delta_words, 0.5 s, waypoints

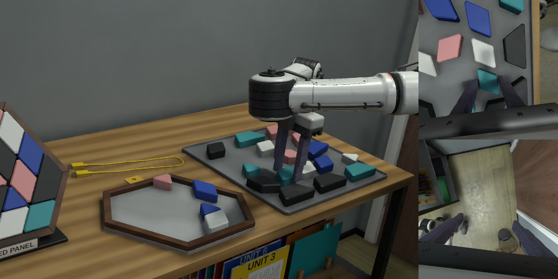R 968 466 1800, 0 100 0, 93 0 38, 128. L 272 660 1389, 0 100 0, 65 -1 -76, 54. Base. Camera 692, 4 39 92, 99 -11 0

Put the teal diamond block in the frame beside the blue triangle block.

R right 0 L up 19 near 1 tipaway 0 close 18 B500500500
